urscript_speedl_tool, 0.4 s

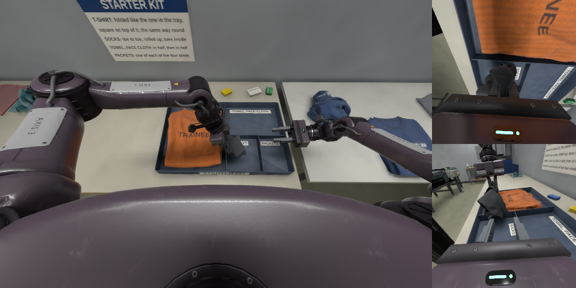R 262 551 322, -97 25 7, 8 0 100, 41. L 34 564 298, 29 96 1, 3 -2 100, 11. Base. Head 0 63. Camera 714, 0 89 45, 100 0 0

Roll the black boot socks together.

speedl(in_tool([-0.001, 0.000, -0.001, 0.00, 0.00, 0.00]), a=5) # right
rq_move(159) # right
speedl(in_tool([0.010, -0.002, -0.009, 0.00, -0.01, 0.00]), a=5) # left
rq_move(235) # left
set_base([0.000, 0.000, 0.000])
set_head([0.00, 0.00])
